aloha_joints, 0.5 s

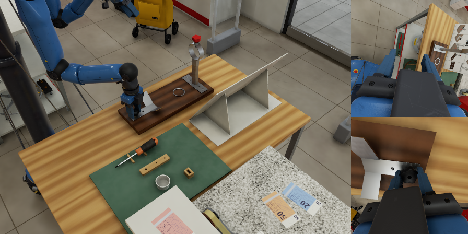R joints 34 -3 108 0 -105 20, 358 -401 54, 0 0 -100, -81 -59 0, 37. L joints -20 5 132 0 -102 46, 493 67 263, 54 -20 -82, 32 -85 42, 62. Torso joints 783. Base. Camera 194 -1421 1073, 23 66 -72, 94 -34 -1
[-0.347, 0.083, 2.305, 0.000, -1.775, 0.806, 0.66, 0.594, -0.054, 1.879, 0.006, -1.825, 0.346, 0.40, 0.783, 0.000, 0.000, 0.000]

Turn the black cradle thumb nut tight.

[-0.351, 0.084, 2.305, -0.002, -1.776, 0.808, 0.66, 0.592, -0.050, 1.873, 0.000, -1.821, 1.478, 0.29, 0.783, 0.000, 0.000, -0.001]
